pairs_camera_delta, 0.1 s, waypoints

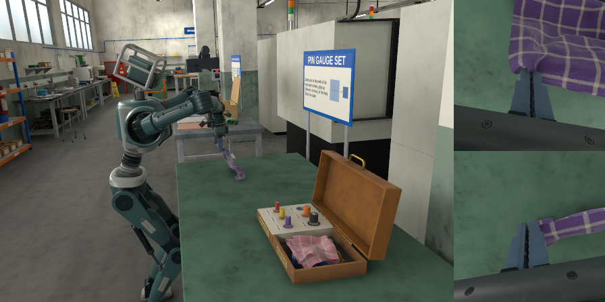R -32 -11 1809, 6 96 27, -16 -25 95, 2. L -58 -63 2000, 7 96 27, 14 26 -96, 2. Base. Camera 634, -5 -96 -26

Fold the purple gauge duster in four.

R: position x=-21 y=+31 z=+2 rotation rx=-1.2 ry=-0.3 rz=+0.7 grip=-1 | L: position x=-22 y=+30 z=+7 rotation rx=+0.0 ry=-1.3 rz=+1.6 grip=-1 | base forward=+0 left=+0 turn_left=+0.0
